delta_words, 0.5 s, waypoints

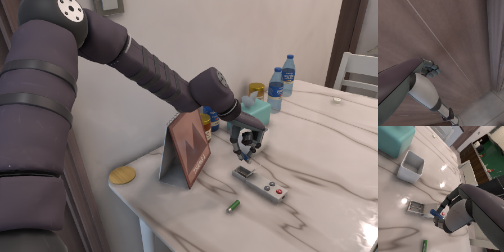R 137 490 649, 2 99 -16, 93 4 36, 0, tips 15 31 139, 15 55 141, 7 38 66, -9 37 58, -23 36 52. L -582 317 430, 0 100 0, 57 0 -82, 114, tips 15 24 137, 21 -109 141, 4 -109 141, -13 -110 136, -28 -111 118. Camera 610, -3 51 86, 100 5 0

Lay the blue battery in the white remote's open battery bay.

R left 1 down 18 away 38 ccw 21t501513496i502487495m500500500r500500501l500500500 L right 0 tipaway 0
